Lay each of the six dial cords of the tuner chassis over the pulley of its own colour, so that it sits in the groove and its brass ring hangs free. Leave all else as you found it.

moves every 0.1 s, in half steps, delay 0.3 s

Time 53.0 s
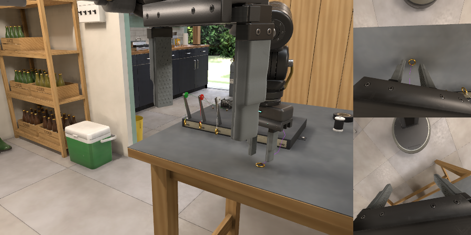C518 R505521312500600500445500584110e516399276 L550573394500600500437500577036e493482394

L500514500
hold
L500500500
L500500500500500500479
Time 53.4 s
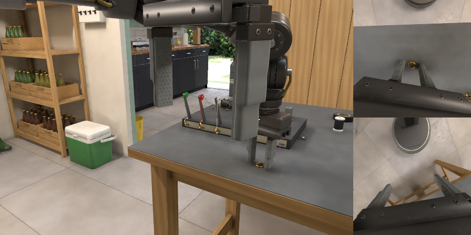C518 R505521312500600500445500584110e516399276 L550578394500600500437500577036e493485393

hold
hold
hold
L500500500
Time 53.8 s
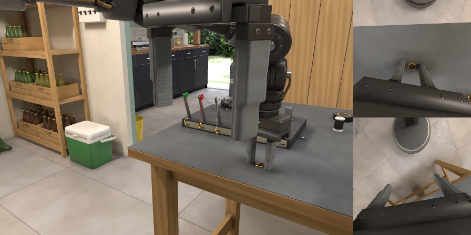C518 R505521312500600500445500584110e516399276 L550578394500600500437500577034e493486393

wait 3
L502486500
L504468497
L514440491
L523418485
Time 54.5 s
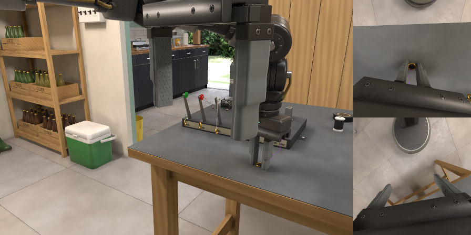C518 R505521312500600500445500584110e516399276 L550578394500600500437500577021e493486393

L527400484
L524392487
L517390492e507424474
L513388502e503416473
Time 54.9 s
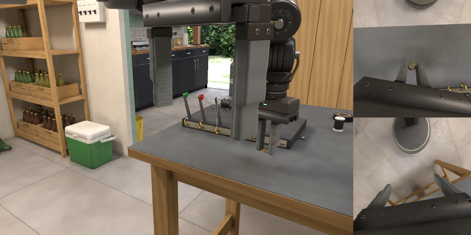C518 R505521312500600500445500584110e516399276 L554566392500600500437500577021e494480391

L509390516e502424469
L510398527e505442462
L501418536e498452478
L489442537e490466502
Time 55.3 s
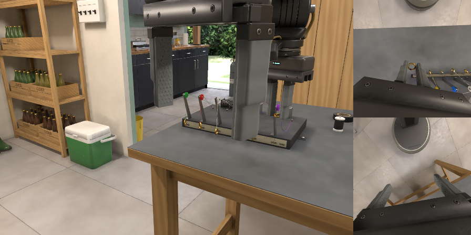C518 R505521312500600500445500584110e516399276 L557544391500600500437500578021e496465386

L480470531e482476524
L478488521
L484500511
hold
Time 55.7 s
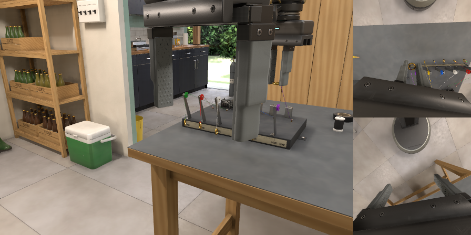C518 R505521312500600500445500584110e516399276 L556529398500600500437500578021e495455382

hold
hold
hold
hold
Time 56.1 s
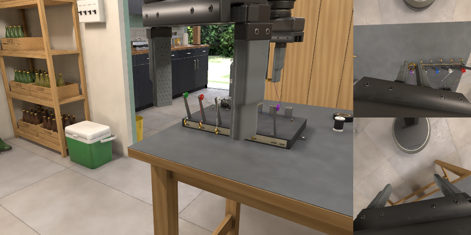C518 R505521312500600500445500584110e516399276 L554528400500600500437500577021e493453386

hold
hold
hold
hold
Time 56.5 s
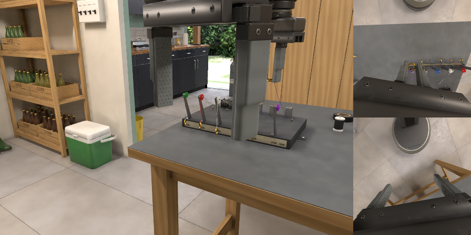C518 R505521312500600500445500584110e516399276 L554529400500600500437500577021e493453386

hold
hold
L494510493
L489522486
L486532482
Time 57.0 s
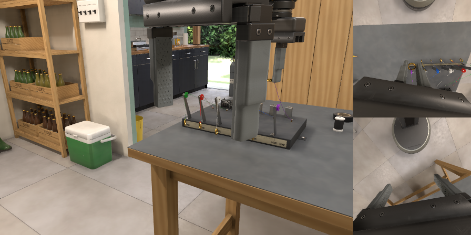C518 R505521312500600500445500584110e516399276 L554529400500600500437500577021e493453386

L486536482
L487542484502500498500
L489550484505500495500
L491566487511500492500
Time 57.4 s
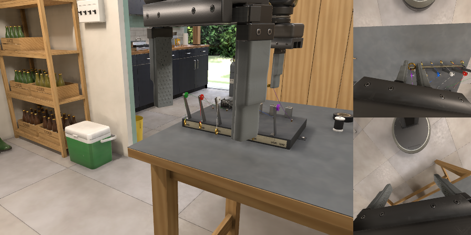C518 R505521312500600500445500584110e516399276 L552532398500600500437500577021e491454390

L494582493518500486500
L505594505523500483500e496544521
L516598519526500478500e504556511
L530594535528500478500e507570505
